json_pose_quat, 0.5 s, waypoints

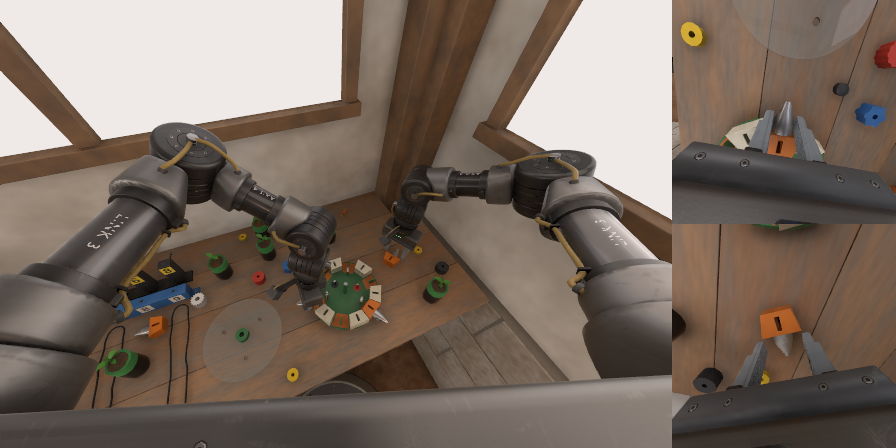R 542 -228 871, 0 0 -100, 65 76 0, 50. L 371 68 900, -4 13 -99, 95 30 0, 29. Base. Head -3 50. Camera 127 -3 1520, 64 -3 -77, -5 -100 0
{"right": {"position": [0.542, -0.228, 0.871], "rotation": [0.001, 0.347, 0.938, -0.002], "gripper": 0.050}, "left": {"position": [0.371, 0.068, 0.900], "rotation": [0.055, -0.591, -0.804, -0.041], "gripper": 0.029}, "base": [0.000, 0.000, 0.000], "head": [-0.047, 0.874]}

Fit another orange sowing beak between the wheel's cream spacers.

{"right": {"position": [0.542, -0.228, 0.857], "rotation": [0.002, 0.347, 0.938, -0.001]}, "left": {"position": [0.371, 0.069, 0.886], "gripper": 0.027}, "head": [-0.046, 0.873]}
